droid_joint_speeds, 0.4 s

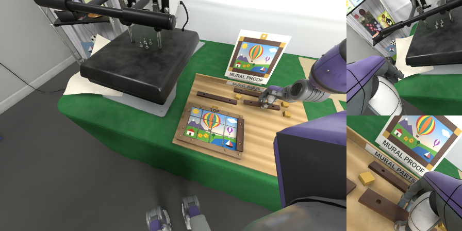R joints -25 131 -27 101 153 24 5, 400 -547 46, 0 1 -100, 84 -54 0, 23, tips 15 29 124, 24 66 126, 6 66 124, -10 41 58. L joints 108 66 -28 138 92 -115 62, 357 239 408, 0 0 -100, -100 0 0, 96, tips 15 12 123, 21 -106 124, 4 -106 125, -13 -107 122. Torso joints 419. Base. Head -16 57. Camera 158 -19 519, 52 -15 -84, -28 -96 0

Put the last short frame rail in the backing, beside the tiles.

[0.13, 0.13, 0.13, 0.49, -0.43, 0.21, -0.39, 0.92, 0.000, 0.000, 0.000, 0.000, 0.000, 0.000, 0.000, 0.000, 0.000, 0.000, 0.000, 0.000, 0.00, 0.00, 0.00, 0.00, 0.00, 0.00, 0.00, 0.00, 0.000, 0.000, 0.000, 0.000, 0.000, 0.000, 0.000, 0.000, 0.000, 0.000, 0.000, 0.000, 0.001, 0.000, 0.000, 0.000, 0.00, 0.00]
